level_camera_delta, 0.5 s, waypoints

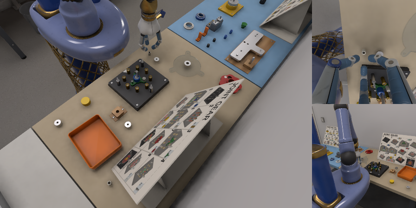R -16 603 629, -1 100 0, 36 0 -93, 25, tips 0 -20 146, 18 10 146, -18 10 146. Base. Camera 1517, 3 88 47, 100 -3 0

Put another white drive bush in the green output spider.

R504548505501499499501t500500500i499499500m500500500
